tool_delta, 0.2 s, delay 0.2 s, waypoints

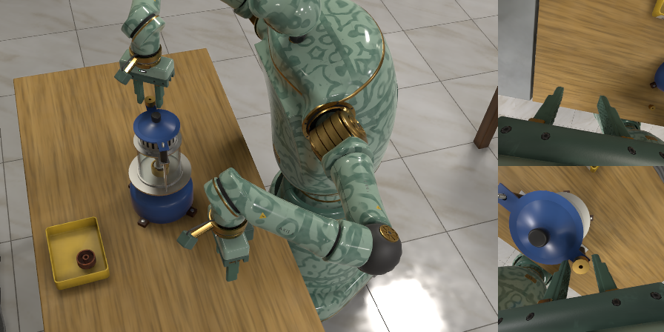R -178 1069 1129, 0 100 0, -96 0 28, 35. L 10 1091 708, 0 100 1, -31 -1 95, 55. Base. Camera 1361, 4 75 66, 100 -5 0

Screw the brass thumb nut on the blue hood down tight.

R500500499500500504500 L500501500500500500500 B500500500
